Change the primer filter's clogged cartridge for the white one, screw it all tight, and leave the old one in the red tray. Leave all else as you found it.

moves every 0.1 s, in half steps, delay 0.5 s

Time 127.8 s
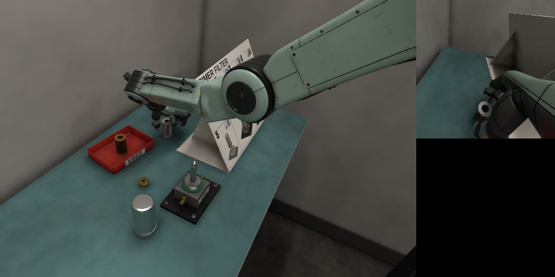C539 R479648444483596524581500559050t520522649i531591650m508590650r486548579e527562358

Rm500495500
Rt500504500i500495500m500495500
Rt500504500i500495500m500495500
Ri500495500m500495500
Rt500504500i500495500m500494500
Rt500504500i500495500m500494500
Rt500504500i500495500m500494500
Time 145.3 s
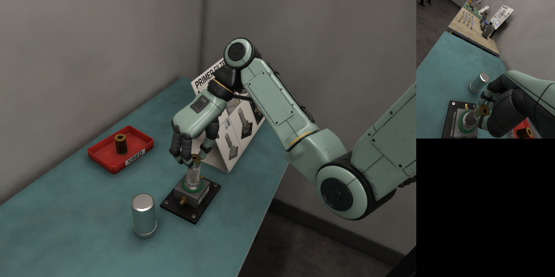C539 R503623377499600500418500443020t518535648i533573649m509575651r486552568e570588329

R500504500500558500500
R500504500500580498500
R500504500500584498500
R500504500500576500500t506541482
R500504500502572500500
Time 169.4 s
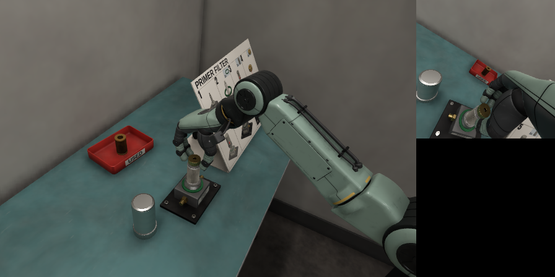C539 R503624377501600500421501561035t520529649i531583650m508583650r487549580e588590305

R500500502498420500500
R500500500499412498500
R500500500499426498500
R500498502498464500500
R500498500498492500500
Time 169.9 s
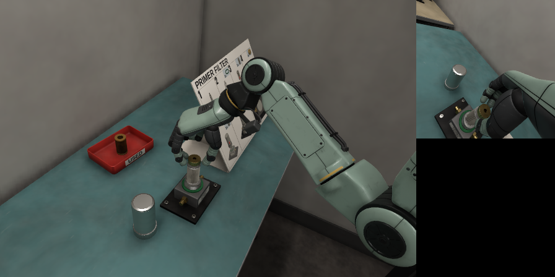C539 R503624377500600500400500505035t520529649i531583650m508583650r487549580e581590313

hold
hold
Rt500503500i500498500m500497500
Rt500505500i500496500m500496500
R500502500500502500500i500496500m500496500
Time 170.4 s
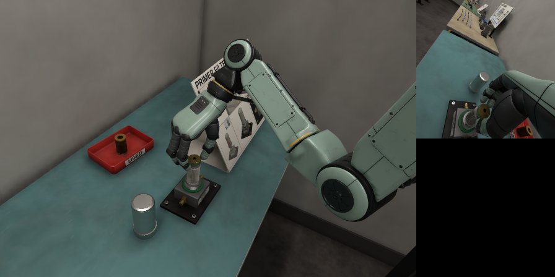C539 R503624378500600500417500444035t520529649i531583650m508583650r487549580e570588329

R500500500500504500500t500504500i500496500m500496500
Rt500499500i500496500m500496500
R500500498500504500500i500496500m500499500
R500500498500506500500t500508498i500497499m500497499
R500500500500512500500t502526493i499491497m499490496r500500497
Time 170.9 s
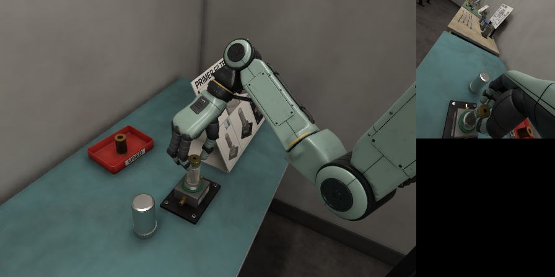C539 R503623377500600500417500444031t520531649i531581650m508581650r487549580e570588329

R500500500500544498500t504539485i498484494m499483492r500500496
R500500500500574498500t505543482i497482493m499481491
R499500498502582500500i497481493m499480491r500500497
R499500498502580500500r500500497
R498500500502574500500i497481493r500500497
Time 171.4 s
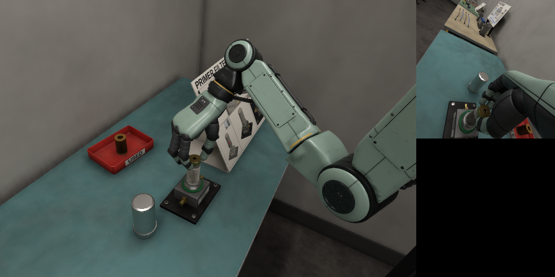C539 R503624377500600500415500447026t519532649i531577650m508578650r487549580e571589328

R498500500502566500500r500501497
R500500500502562500500r500501497
R500500500502560500500
R500500500502558500500r500501497
R500500502502558500500
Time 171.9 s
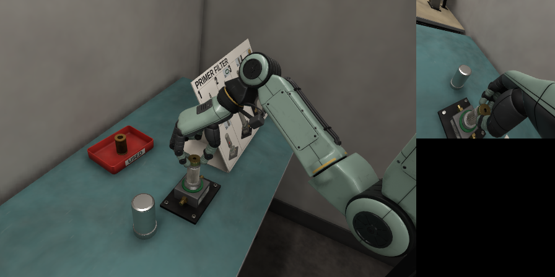C539 R503624377501600499400501506021t520536648i531576649m507576649r487549574e580590313

R500500502502558500500
R500500502500556500500r500501499
R500500502500556500500
R500500502500558498500
R500500502500562498500
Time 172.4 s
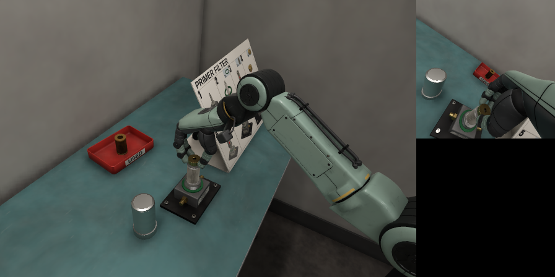C539 R503624377501600499421501562021t520536648i531576649m507576649r487550570e589590305

R500500502500566498500
R501500502500572498500
R501500502498578500500
R501500502498568500500
R502500500499538498500
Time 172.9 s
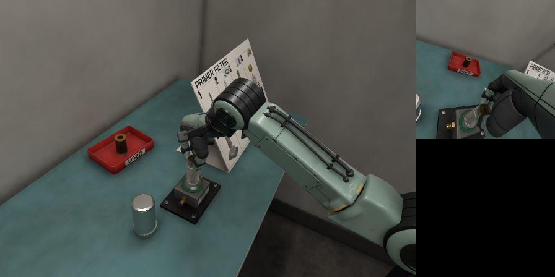C539 R503624377500600500466500594021t521536648i531576649m507576649r486551568e588590308

hold
hold
Rt502535486i497483494m500484493
Rt500515496i499493498m500493498
R502500500500496500500t500499500i500501500m500500501
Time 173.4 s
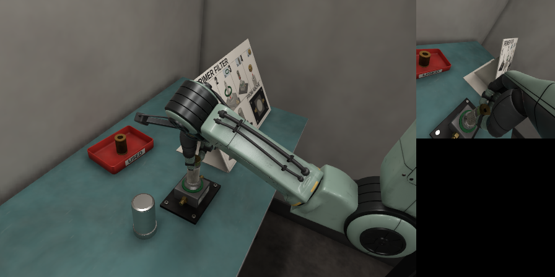C539 R503624377499600500532500595021t521536648i531576649m507576649r486551568e574590315

Rm500501500
R502500500498494500500i500501500
R500500500499484498500t499500500m500501499
R500500500500458500500t499499500i500502500m500502500
R502500500500432502500t499495500i500506500m500506500r500499502
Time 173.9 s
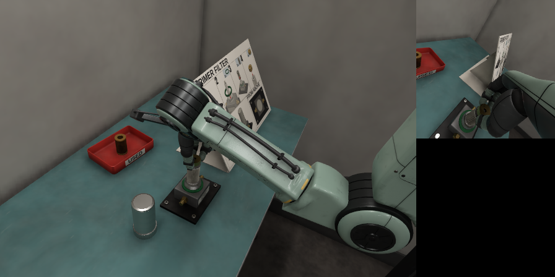C539 R503624377500600500536500593022t521535648i531576649m507576650r486551568e572590316

R504500499500424502500t499495499m501506500r500499506
R502500499500428502500t499497500i499503500m501504500r500497508
R500500500501434502500m501501500r500498508
R498500501501438502500r500499505
R498500500500442502500t500501500r500500503
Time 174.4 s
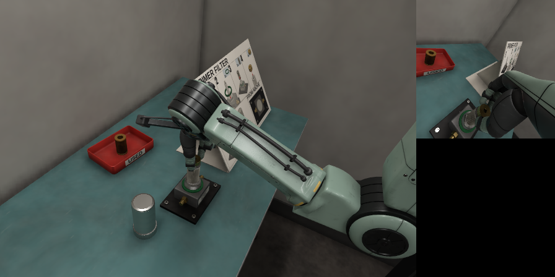C539 R502624377501600499512501599027t521532649i531579649m507579649r486551568e577590314

R500500498500442502500r500500502
R502500500500442502500
R500498500500444502500
R500498502500444502500
R500500502500442500500
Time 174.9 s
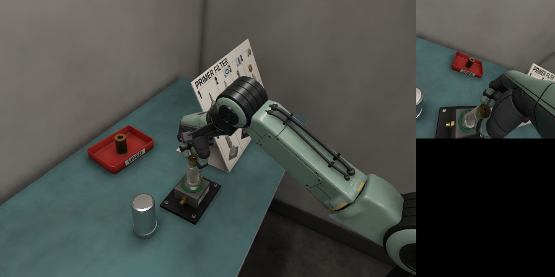C539 R503624377501600500450501586036t520528649i531583649m508584649r487548578e589590307

R500502500500440500500
R500500500498436500500
R500500500498432500500
R500500500498426500500
R500500500498418500500
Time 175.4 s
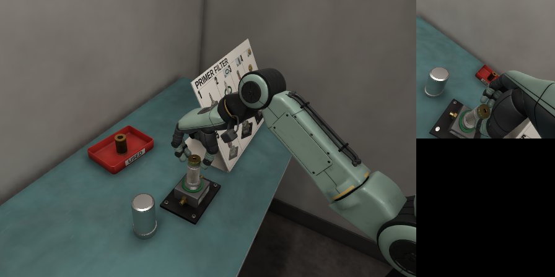C539 R503624377501600500412501547036t520529649i530583649m508584649r487548580e587590305

R500500502498412500500
R500500502498428500500
R500498500499464498500
R502498499499490498500
R502500499
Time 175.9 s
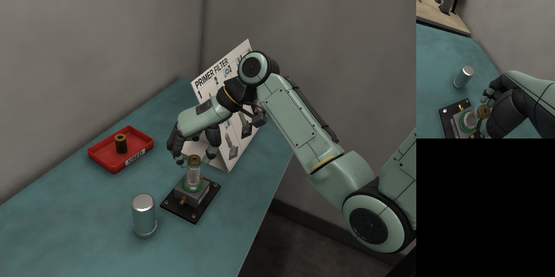C539 R503624377500600500402500482036t520529649i530583649m508584649r487548580e578590316

hold
Rt500503500i500499500m500498500
R500500502500502500500t500505500i500497500m500496500
R500500500500504500500
Rt500504500i500497500m500496500
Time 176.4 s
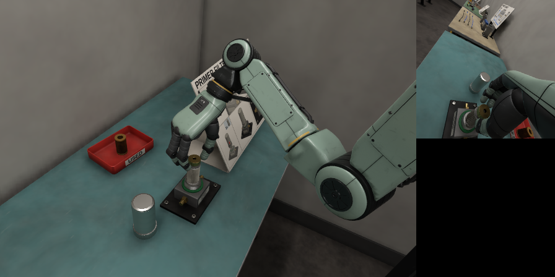C539 R503624377500600500418500443036t520529649i530583649m508584649r487548580e570588329

R500500498500502500500t500499500i500497500m500496500
R498500500500502500500i500497500m500496500
R498500500500504500500i500497500m500501500
R500500500500506500500i500496500
R502500500500524500500i500499500
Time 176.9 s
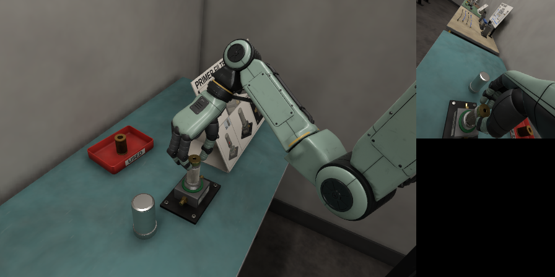C539 R503624377500600500417500445029t520532649i530581649m508580649r487548580e570588329

R502500500500558500500t501514497i499496499m500493498r500500499
R500500500500580500500t502526492i498490496m500487495r500500496
R500500498502582500500t504536487i498483494m499483493
R500500498502578500500t505538484i498481493m499482492r500500496
R498498500502570500500t506539484i497481493m499481492r500500497
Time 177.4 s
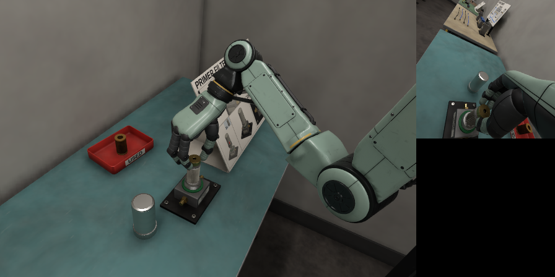C539 R503624377500600500414500450028t520531649i531577650m508579650r487548580e571589328

R498498500502564500500r500500497
R498498500502560500500r500501497
R498500500502558500500i497481493r500501497
R500500500502558500500
R500498500502558500500t506539483r500501497
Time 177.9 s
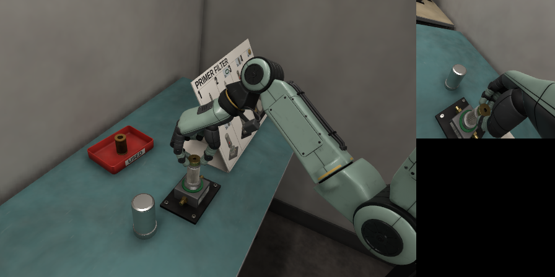C539 R503624377501600499402501519021t518536648i532576649m508576649r487548575e581590312

R500500502500558498500
R500500502500556500500
R500498500500556500500r500502499
R500500502500560498500
R500500502500566498500
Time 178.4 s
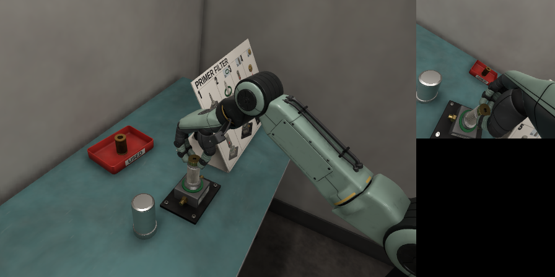C539 R503624377500600499428501569021t519536648i531576649m508576649r487549570e589590305

R500500502500568500500
R500500502500574500500
R500500502499578498500
R500500502499556498500
R501498502499524498500
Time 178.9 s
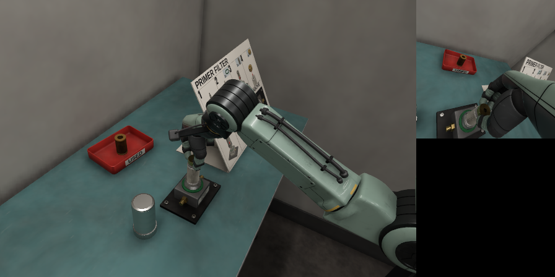C539 R503624377500600500477500597021t519536648i531576649m508576649r486552568e588590308

hold
hold
R502500500500500500500
hold
hold
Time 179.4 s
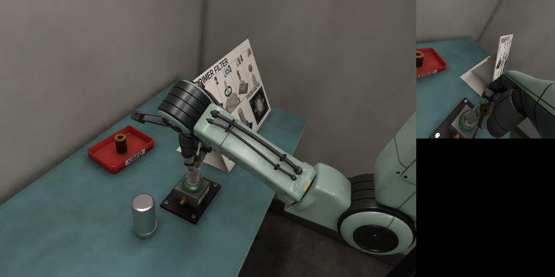C539 R503624377500600500536500593021t519536648i531576649m508576649r486552568e573590315

hold
R502500500498498500500t505530489i498485495m499485494
R501500502498496500500t501510497i499495498m500495498
Rt500499500i500501500m501500500
R502500500498496500500m500501500
R500500500500494500500i500501500m500501500
R500500500500486500500t500501500i500501500m500501500
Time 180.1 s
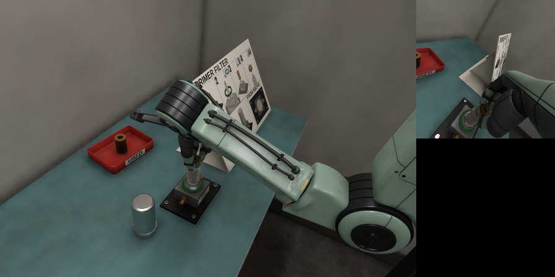C539 R503624377500600501537499593021t519536648i531576649m508576649r486552568e572590316

R500500500500458500500t500499500i500503500m500503500
R502500500500430500500t500495500i500506500m500506500r500498503
R504500499500424502500m500507500r500499506
R502500499500430502500i500502500m500503500r500499506
R500500500500434502500t500499500r500499506
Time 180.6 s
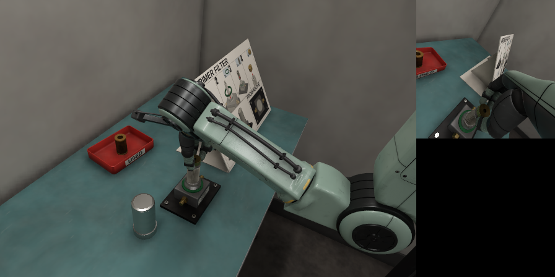C539 R503624377500600500534500594026t519533648i531578649m508577649r486552568e573590316

R498500501500438502500t500501500r500498505
R498500500501442502500r500498505
R500498500501442502500r500499503
R502500499500442502500
R502500500500444502500
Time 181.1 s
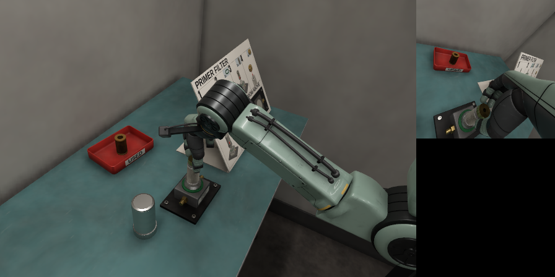C539 R503624377501600499478501597037t519528648i531583649m508585650r487551573e586590309

R500500502500444502500
R498500501498442500500
R500500500498440500500
R500500500500436500500
R502500500500432500500
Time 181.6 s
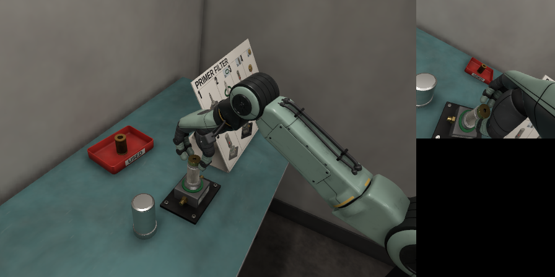C539 R503624377501600500428501569035t519529648i531583649m508584650r487548580e589590305

R500500500498426500500
R500500500498418500500
R500500502498412500500
R500500502496428499500
R500500500497464497500
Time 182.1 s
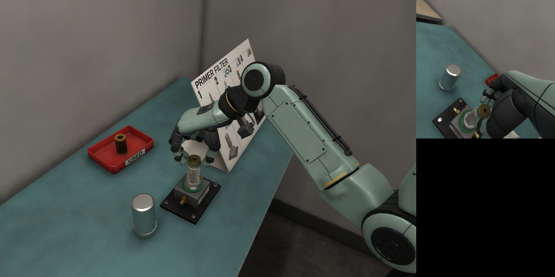C539 R503624377500600500402500518035t519529648i531583649m508584650r487548580e583590310

hold
hold
hold
R500500502500502500500t500502500i500499500m500498500
R500500502t500504500i500497500m500496500
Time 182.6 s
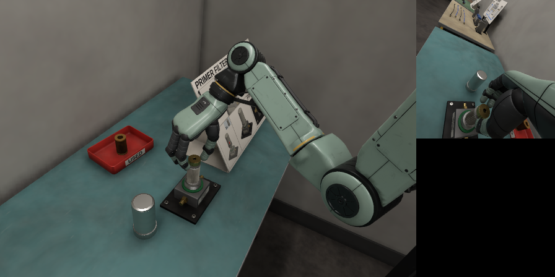C539 R503624377499600500415500447035t519529648i531583649m508584650r487548580e571589328

R500500500500502500500t500504500m500496500
R500500498500502500500t500504500i500497500m500496500
R500500498500504500500t500499500i500497500m500496500
Rm500496500
R500500500500504500500i500497501m500496500
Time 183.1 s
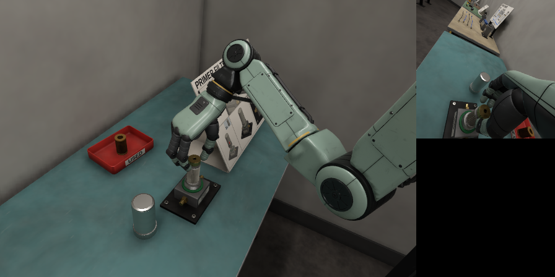C539 R503624377500600500417500444034t519529648i531583649m508583649r487548580e570588329

R500500500500512500500i500497501m500501500
R502500500500544500500i500496500
R502500500500576500500
R500500498502584500500t501514497i498493498m500492498r500500499
R500500500502580500500t503529491i497485495m500484494r500500496
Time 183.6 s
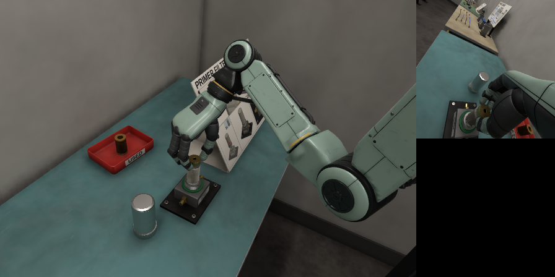C539 R503624377500600500416500446027t519531649i531578649m508577650r487548580e570588329

R500500502502572500500t505541483i496479491m499478490
R500500502502566500500i496479491r500500496
R501498502502562500500t505540483i496479492m499479490r500500497
R501498502502560500500r500500497
R501498502502558499500i497478492r500501497
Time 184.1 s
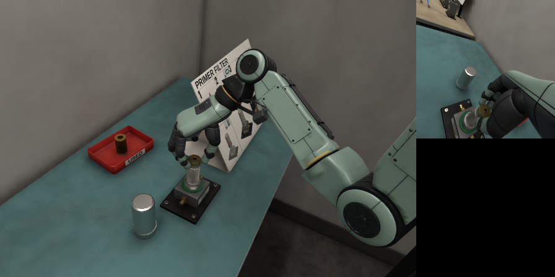C539 R503624377501600499400501492024t519533648i531575650m508577650r487548579e578590317

R502498500502554499500
R502500500502554500500r500501497
R502500500500556500500
R502500500500558500500r500501497
R502500500500558498500
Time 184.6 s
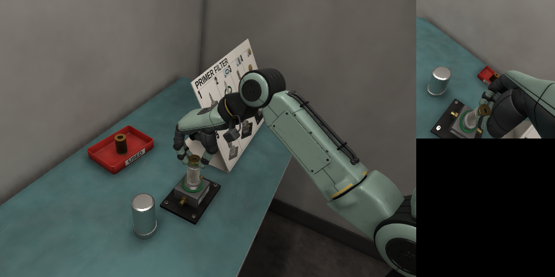C539 R503624377500600499415501553021t519535648i530574650m508576649r487548573e587590305

R502500500500562498500
R502500500500566498500r500502499
R502500500498570500500
R502500500498578500500
R502500500500572498500
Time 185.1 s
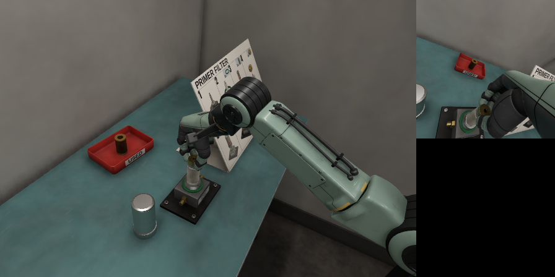C539 R503624377500600500455500589021t519535648i531574650m509576649r487550569e590590306

R502498499500540498500
R502498499
hold
hold
R502498499500500500500
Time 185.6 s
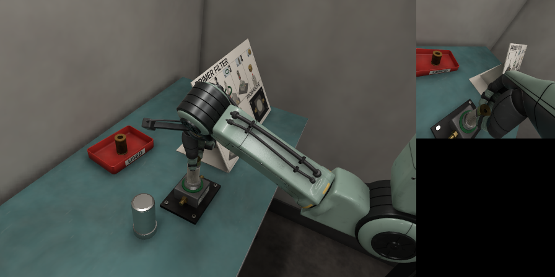C539 R503624377499600500520500598021t520535648i531574650m509576649r487552567e577590314

hold
hold
hold
R502500499498498500500t503531489i497484494m499484493
R502500499498496500500t501511497i499494498m499494498
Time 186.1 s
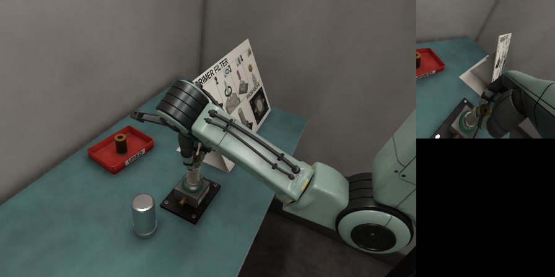C539 R503624377500600500537500593021t520535648i531574650m509576649r487552567e572590316

R502500499498494500500t500499500i500501500m500501500
hold
R502500499500492500500
R500500500500484500500t499500500i499500500m500501500
R500500500500458500500t499498500i500502500m500503500
R500500500500430500500t499494500i499508500m500507500r500498503
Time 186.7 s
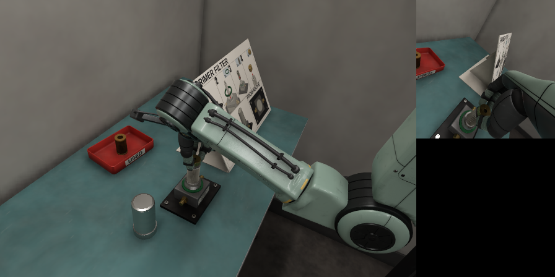C539 R503624377500600500537500593022t520534648i532574650m508576650r487552567e572590316

R502498499500422502500i499508499r500497507
R500498498500428502500t500498500i499505499m500503500r500497508
R498498500501434502500t500501500i500501500r500498507
R498498501501436502500i500499500m500499500r500499505
R498500500501440502500
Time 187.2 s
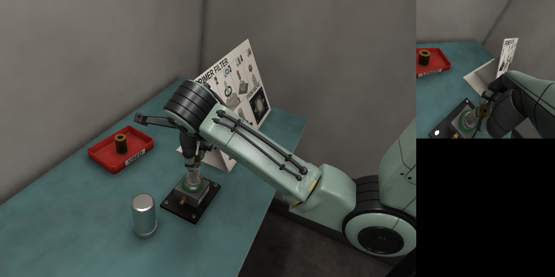C539 R503624377501600500520500598027t520531648i531577650m508579650r487552567e577590314

R500498500501442502500i500499500r500500502
R502498500500442502500
R500498502500444502500
R498498501500446502500
R498500501500444502500
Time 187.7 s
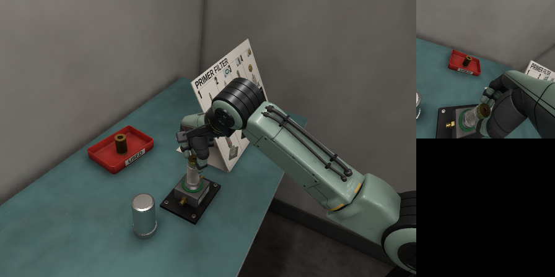C539 R503624377502600499455501589037t519528648i531584650m509584650r487548577e589590307

R500500500500440502500
R502498500500438500500
R500500500498432500500
R500500502498426500500
R500500502498420500500
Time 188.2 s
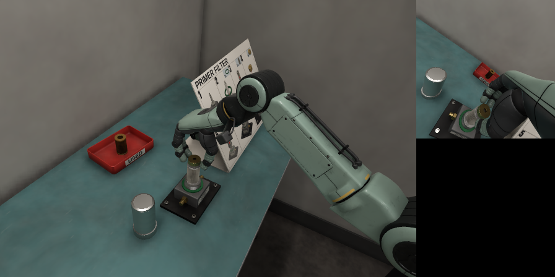C539 R503624377501600500415501553036t519528648i531583650m509583650r487548579e587590305

R500500500498414500500
R500498502498424500500
R500498502499458498500
hold
hold
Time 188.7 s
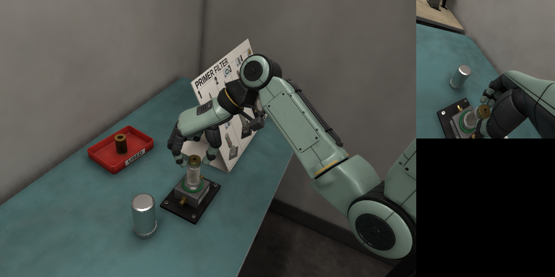C539 R503624377500600501400500492036t519528648i531583650m509583650r487548579e579590316

hold
Rt500502500i500498500m500497500
R500500500500502500500t500504500i500496500m500495500
R500500500500504500500t500504500i500496500m500495500
Rt500504500i500495500m500495500
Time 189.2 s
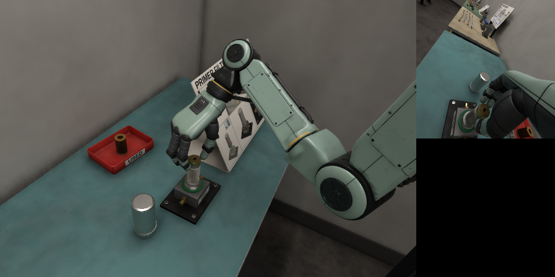C539 R503624378500600500418500443036t519528648i531583650m509583650r487548579e570588329

R500500498500502500500t500503500i500495500m500495500
R500500498500504500500t500499500i500495500m500499500
R500500500500506500500t501506498i500497499m499496498
R502500500500512500500t503524493i499491497m499489495r500501498
R502500500500544500500t505537486i498484494m499482492r500500496
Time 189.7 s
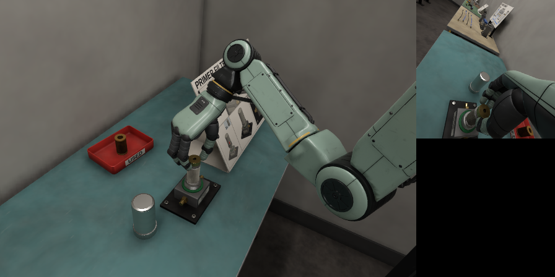C539 R503624377500600500417500445028t519532648i531580650m509579650r487548579e570588329

R500500500500576500500t504530490i498487495m499486494
R500500498500584500500t503531489i497485495m499484493r500500497
R500500498502578500500t504535487i497483494m499482492r500500497
R500500498502574500500t505538484i497481493m500480491r500500497
R500500500502568500500t505540483i497480493m499479491r500501497
